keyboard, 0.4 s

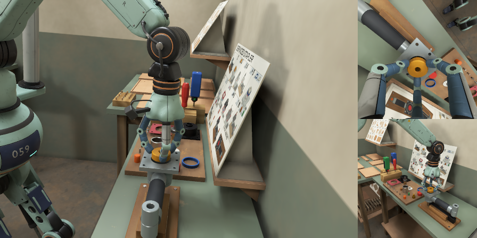R -17 317 585, -1 100 0, -19 0 98, 41, tips 0 -28 146, 25 15 146, -25 14 146. Base. Camera 466, 3 37 93, 100 -8 0

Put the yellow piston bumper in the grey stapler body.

> d1 f5 x15
